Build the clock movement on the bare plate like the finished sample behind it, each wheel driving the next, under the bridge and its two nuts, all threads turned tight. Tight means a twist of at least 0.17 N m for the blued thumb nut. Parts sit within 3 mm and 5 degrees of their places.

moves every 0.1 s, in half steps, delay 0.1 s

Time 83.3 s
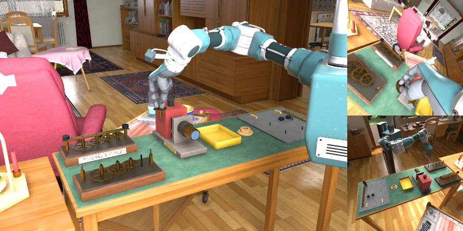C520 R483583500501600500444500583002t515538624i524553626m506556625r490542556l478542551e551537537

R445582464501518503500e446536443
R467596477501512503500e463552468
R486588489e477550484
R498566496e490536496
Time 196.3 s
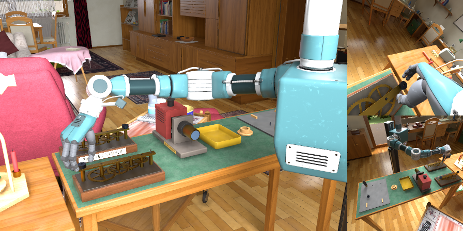C520 R432615472500600500447500416046t515516624i523577625m506578625r490541566l479539560e521571517

R500500496
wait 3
Rt500496500i500505500m500504500
Rt500495500i500506500m500505500
Rt500495500
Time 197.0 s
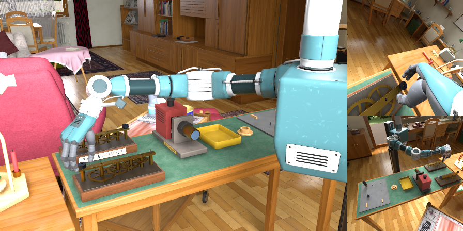C520 R432615472500600500446500416050t515514624i523580625m506580625r490541566l479539560e521571516

hold
Rm500501500
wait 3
R499500494
R495500492
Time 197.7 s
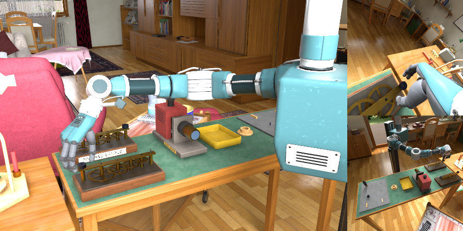C520 R432615472500600500446500416057t515511624i523583625m507583625r490541566l479539560e521571516

R495498490
R495498490
R493498489
R492498490
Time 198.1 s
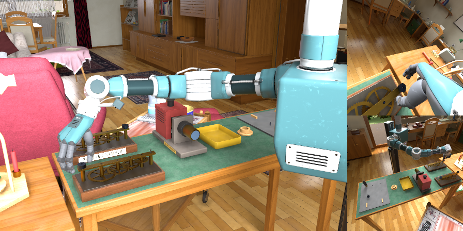C520 R430615470500600500447500415057t515511624i523583625m507583625r490541566l479539560e519571514

R493498489
R493498489
R497500486
R510498480e496494500
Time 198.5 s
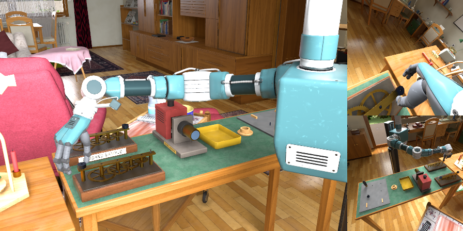C520 R428615468500600500446500416058t515510624i523583625m507583625r490541566l479539560e518570511

R517500473
R513498463500500500500t501502500
R499500460t501503500
R481500462
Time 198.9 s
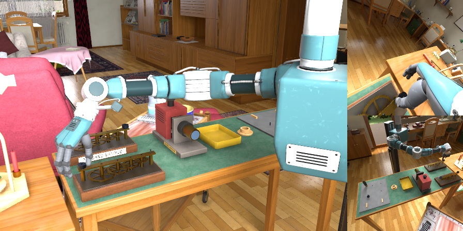C520 R430615462500600500447500415060t516508624i523583625m507583625r490541566l479539560e518570511

R468500480t499505500
R464500501e476480448
R468498520e482478456
R483498534t496500500
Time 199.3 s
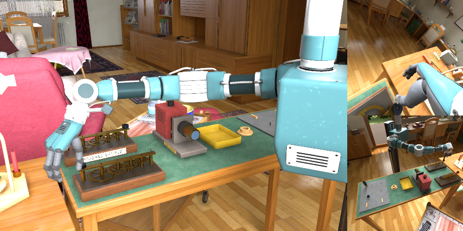C520 R424615461500600500447500416053t517514624i523583625m507583625r490541566l479539560e513567501

R503500537t497498500
R524500534t497495500
R537500520t499492500
R544500501t502489500
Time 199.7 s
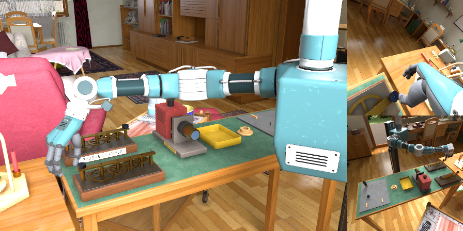C520 R425615466499600500447500415046t509522623i523583625m507583625r490541566l479539560e515567504

R541502483t507483501
R531502470t511479502
R515502465t519476503
R498508466t524478503
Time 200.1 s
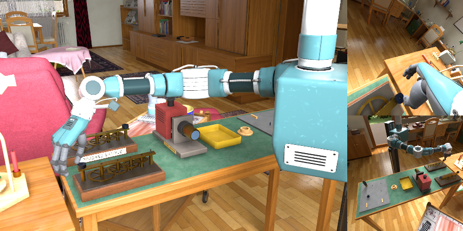C520 R428614463498600501447500415055t495513621i523583625m507583625r490541566l479539560e517568511

R481508474t529485503
R471508489t533491502
R472508506t533498502
R488510523t528503500
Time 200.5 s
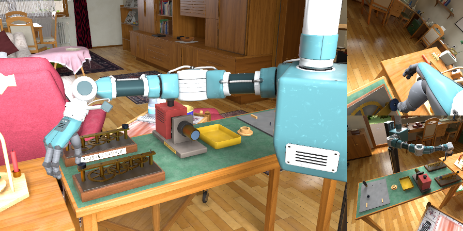C520 R423614462499600501448501415069t509499623i523583625m507583625r490541566l479539560e514567503

R508510533t523506500
R530512528t518507500e520512555
R544512513t515503500e528514569
R551512494t514499500e527510564
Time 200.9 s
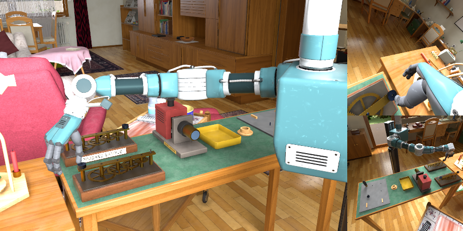C520 R424614467499600501448501415055t518513624i523583625m507583625r490541566l479539560e514566503

R544514478t514496500e521516541
R523514467t509497499e509514512
R500500462t491500500e493504484
R483500466t487501500e483496463
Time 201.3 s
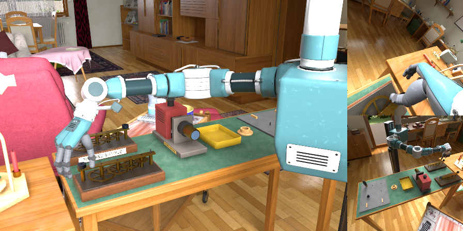C520 R430615463500600500447500415059t533509624i523583625m507583625r490541566l479539560e518568512

R470500479t486502500e476496448
R462498497t490501500
R465498514t493501500
R478498536
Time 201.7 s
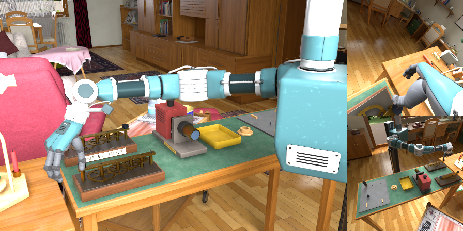C520 R425616460501600500446500416060t528507624i523583625m507583625r490541566l479539560e514567503

R497498547t484504500
R516498546t477503500
R535502531t477493500
R540502515t477485501
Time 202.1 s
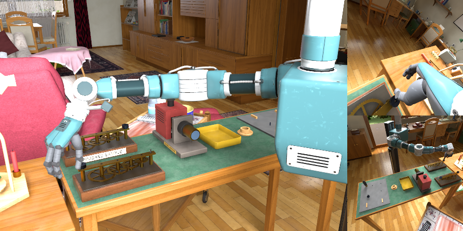C520 R425615464500600499446500416042t526526622i523583625m507583625r490541566l479539560e514567504

R535502501t479478501
R522502488t483471501
R508502484t489467500
R491502485t493466499
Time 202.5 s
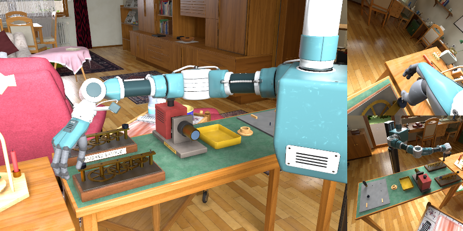C520 R429615461499600500447499415041t506527623i523583625m507583625r490541566l479539560e518568511

R475502494t497467498
R463502510t501470497
R464504527t500475497
R479504548t496480496
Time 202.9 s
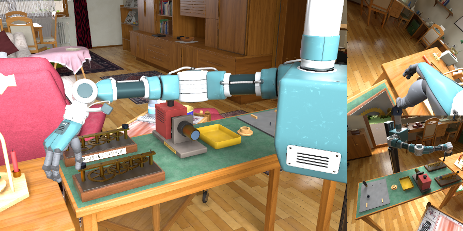C520 R424615458500600499447500415061t516506625i523583625m507583625r490541566l479539560e514568503

R501504559t490484496
R525504558t486484496e522504559
R542506542t484482496e527502573
R546506524t484479497e527502564
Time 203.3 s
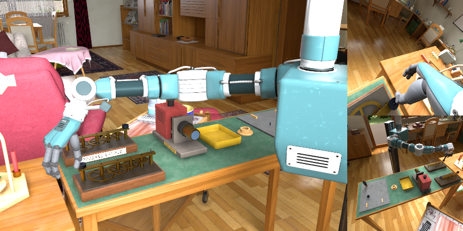C520 R424615463500600499446499416046t520522623i523583625m507583625r490541566l479539560e514567503

R540506508t488475498e518504539
R526504495t494473499e506506513
R511504486t501472500e496504491
R493502484
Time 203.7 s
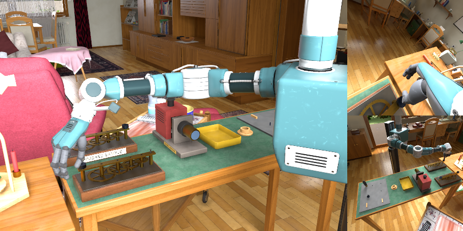C520 R429615461499600500447499415042t504526619i523583625m507583625r490541566l479539560e517568511

R477502491t506475502
R463502503t509480502
R464502520t510484501
R478504543t505488500
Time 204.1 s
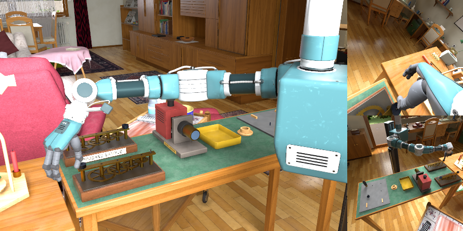C520 R423615460500600500447500415058t517510622i523583625m507583625r490541566l479539560e513567499

R500502557
R531500557
R545502549t495484500
R538502538t495478500
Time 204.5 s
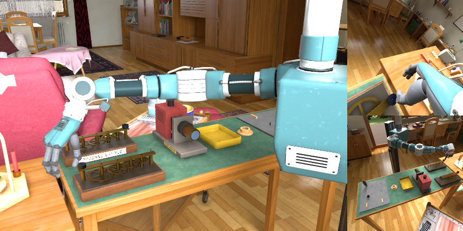C520 R424615466499600499447499415039t518529619i523583625m507583625r490541566l479539560e515568507

Rt497471502
Rt499467502
Rt501467503
Rt502467503
R512492522504502498500t503466503
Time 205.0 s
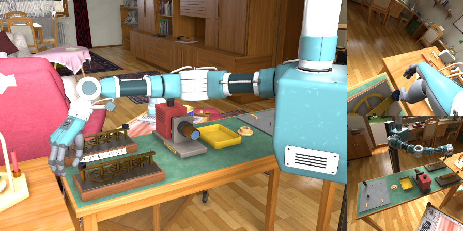C520 R426615467499600499447499415034t515534618i523583625m507583625r490541566l479539560e517568509

R512482522505504496500t504466503
R512474522
R514466523t505465503
R523480516t500492502e507486519
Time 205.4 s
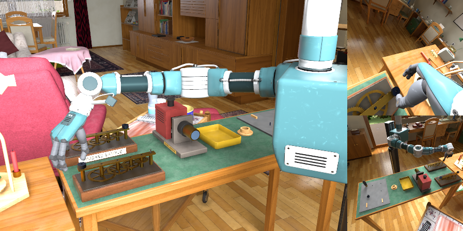C520 R427612470500600501445501416061t518507622i523583625m507583625r490541566l479539560e517567510

R531490515t497507502
R529504513t496510502
R516516508t497506501
R506524499
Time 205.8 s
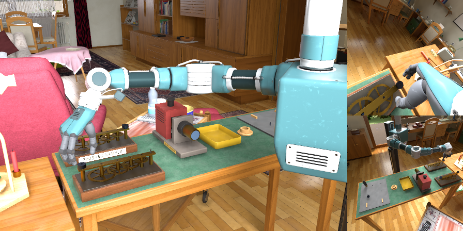C520 R432611473500600501445501416058t516510624i523583625m507583625r490541566l479539560e521565517

R501524498
R501516498
hold
hold
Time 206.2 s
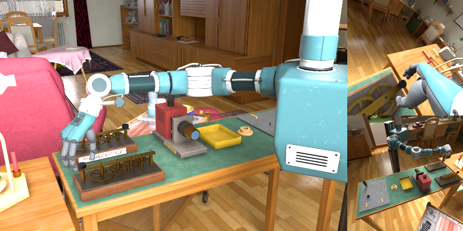C520 R432615473501600501445501416057t515510624i523583625m507583625r490541566l479539560e521568517

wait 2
R502500497500496500500t500505500i500495500m500495500
R502500497500492500500
R501500494500488500500t500505500i500495500m500495500
R501500494499484502500t500504500i500495500m500495500
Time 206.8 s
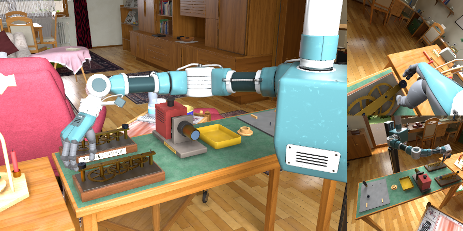C520 R432615473501600501448501415051t515514624i523579625m506579625r490541566l479539560e520568516

R501500494499484502500t500504500i500495500m500495500
R501500494500484500500t500504500i500496500m500495500
R501498494500484500500t500503500i500496500m500495500
R501498494500482500500t500504500i500496500m500495500
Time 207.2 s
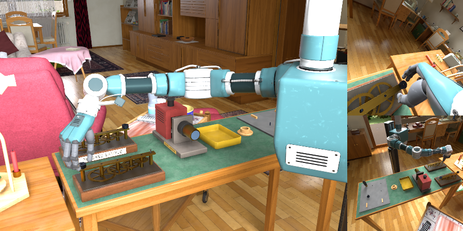C520 R432615472500600500459501409039t515519624i523573625m506573625r490541566l479539560e518569512

R500500496500484500500i500496500m500495500
R501500494500484500500t500504500i500496500m500495500
R500500496500486500500t500503500i500496500m500495500
R502498497500488500500t500504500i500496500m500495500
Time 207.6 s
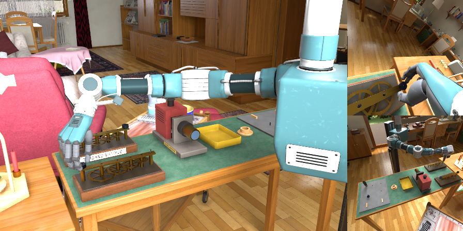C520 R432615472500600500468500405031t515522624i523569625m506567625r490541566l479539560e517568509

Rt500504500i500496500m500495500
Ri500496500m500495500
Rt499504500i500496500m500499499
Rt499504500i500496500m500500499
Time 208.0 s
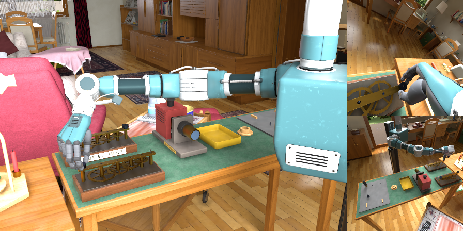C520 R432615471500600500473500404021t516527624i523563625m506562626r490541566l479539560e515568506

Rt500499500i500496500
Rt501506499i500497499m500495499
Rt502520494i499491497m499488496r500500498l500501498
Rt503527490i498488495m499486494r500500497l501500497
R504500498l501501497
Rt502526491i498487496m499486494r500500497l501501497
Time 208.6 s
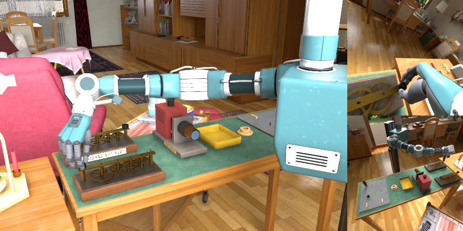C520 R432615472501600500473500404016t516530624i524561625m506561625r490541563l479539557e515568506

Rt502525491r500500497
Rl500500498
Rr500500497l500500498
hold
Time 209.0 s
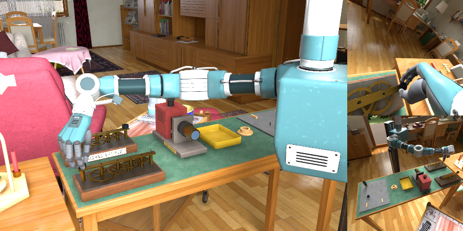C520 R432615471500600500473500404016t515530624i524560625m505561625r491541559l479540554e516568506

Ri497488495r499501497l500501498
R501500498500510500500
R501500498500530500500
R501500498500546500500t502526490r500501498l500501498e527502555
R503500499500552500500t503530488i498487495m500485493
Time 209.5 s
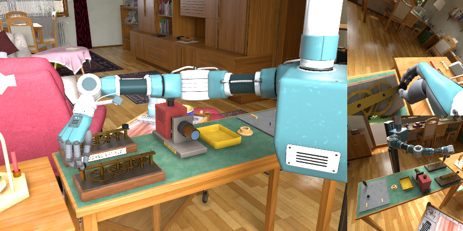C520 R432615471501600500461500408015t515530624i523559625m505561625r490541557l478541552e519569513

R500498500500552500500t504533486i498486494m500483491r500501499
R500498500500552500500t506535484i498485494m500480490r500501500
R500498500502554501500
R499500502502554501500t509535484i498487495e515474526
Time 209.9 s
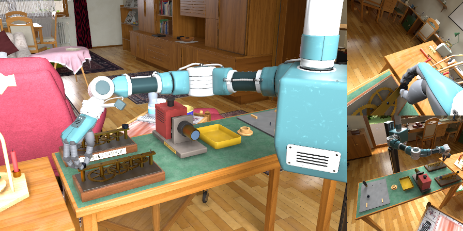C520 R432615471501600500431500427014t510531623i524556624m507562626r490542556l478542551e523567521

R499500502500546500500t511535484i497488495m497478489
R501498503500532500500
R501498503500524500500t515535484i497490495m497477488
R499498502500520500500
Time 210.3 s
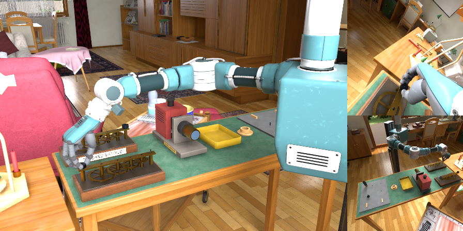C520 R432615471500600499415500447012t507532623i523556624m503562626r490543556l478542551e524563523

R499498502502520501500t516533484i497488494
R503498499503518499500
R503498499501518498500t516534484i496486494
R503498499500518500500
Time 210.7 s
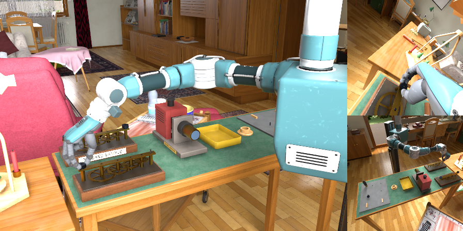C520 R432615471500600500409500460013t508533623i524558624m509563626r490543556l478542551e525561524

R503498499500518500500t518533484m496476487e497484498
R502498501500518500500
R501498498500494500500t520534484i496485494m497475487
hold
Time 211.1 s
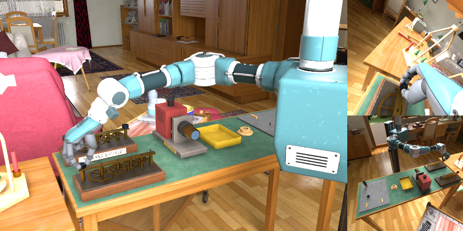C520 R432615471500600499405499469013t508533623i524557624m507563626r490543556l478542551e525559524

Rt521534484m500476488
hold
Ri497484493m503479489
R501500498500506500500
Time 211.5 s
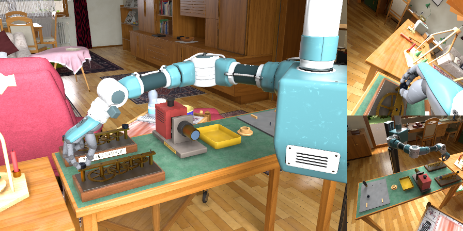C520 R432615471500600499407499463013t513532623i523558625m503561625r490543556l478542551e525560524

R501500498500512500500
R501500498502516501500t514535483i498483492m506483491
R501500498503518499500
R502500497501514498500
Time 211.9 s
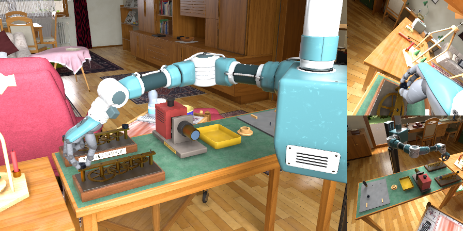C520 R432615471499600499405499468013t514532623i523559625m501560625r490543556l478542551e525559524

Rt512534484i495480491m498479489
R505500492500504500500
hold
Ri490480491m495478488
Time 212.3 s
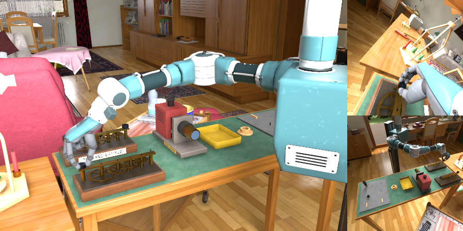C520 R432615472499600500403499475013t517532624i530558624m510562626r490543556l478542551e525558524

hold
R504500490498506499500m496479489
R505500492498512499500i501479492
R507500493500516500500
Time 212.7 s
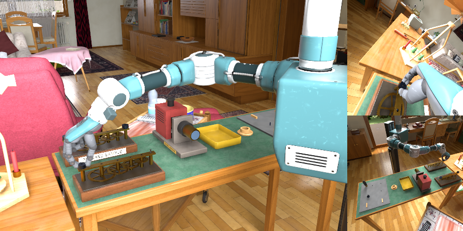C520 R431615472499600499403499477016t516531624i518562626m507560625r490543556l478542551e525558524

R505500492500516500500
hold
Ri498478491
hold
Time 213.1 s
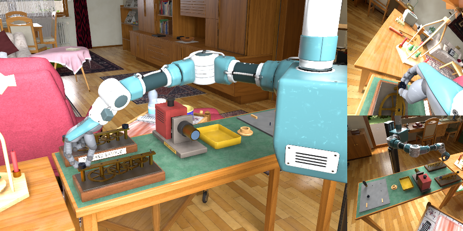C520 R431615472499600500401499485016t516531624i522562626m509561626r490543556l478542551e524558524

hold
R502498497500500500500
hold
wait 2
R501500498500500500500
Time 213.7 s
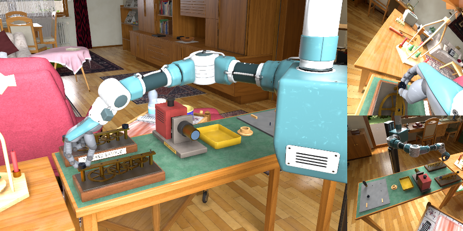C520 R431615472499600500401499484016t516531624i521562626m509561626r490543556l478542551e524558524

hold
hold
hold
R504500493500496500500t508525490i499485494m497485492
R507500488501490498500t503508498i500495499m499496498
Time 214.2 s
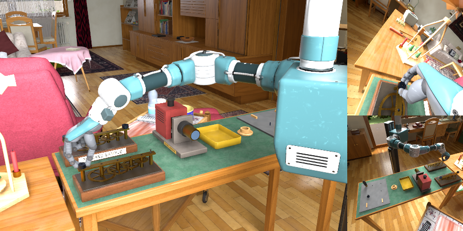C520 R431615472499600499401499483016t516531624i522562626m509560626r490543556l478542551e525558524

R507500488501486498500t500499500i500501500m500501500
R506500490500486500500t500498500i499501500m501501500
R505500492500484500500t501498500i499501500m501501500
R504500493500484500500t501497500i499501500m501501500
